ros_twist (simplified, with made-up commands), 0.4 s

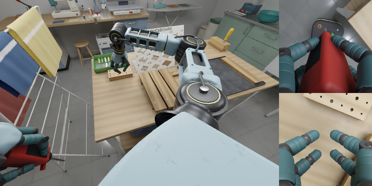R 510 -384 151, 20 -5 -98, -23 -97 0, 15, tips 18 -17 130, 19 15 130, -19 15 129, -19 -15 130. L 331 79 260, 0 1 -100, 20 -98 -1, 15, tips 22 15 128, 19 -16 130, -19 -15 129, -19 18 130. Base. Head -52 52. Camera 101 -61 553, 39 -49 -78, -78 -62 0

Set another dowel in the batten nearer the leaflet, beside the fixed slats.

right_twist: {linear: {x: 0.199, y: -0.105, z: -0.065}, angular: {x: -0.09, y: -0.38, z: -0.06}}
right_gripper: {position: 0.007}
right_thumb: {thumb_x: 0.000, thumb_y: 0.013, thumb_z: -0.005}
right_index: {index_x: 0.000, index_y: -0.020, index_z: -0.007}
right_middle: {middle_x: 0.000, middle_y: -0.021, middle_z: -0.007}
right_ring: {ring_x: 0.000, ring_y: 0.020, ring_z: -0.007}
left_twist: {linear: {x: 0.000, y: 0.000, z: 0.000}, angular: {x: 0.00, y: 0.00, z: 0.00}}
left_gripper: {position: 0.001}
left_thumb: {thumb_x: 0.000, thumb_y: 0.000, thumb_z: 0.000}
left_index: {index_x: -0.003, index_y: 0.000, index_z: 0.002}
left_middle: {middle_x: 0.000, middle_y: 0.000, middle_z: 0.000}
left_ring: {ring_x: -0.003, ring_y: 0.000, ring_z: 0.000}
cmd_vel: {linear: {x: 0.000, y: 0.000}, angular: {z: 0.000}}
head: {pan: 0.00, tilt: 0.00}
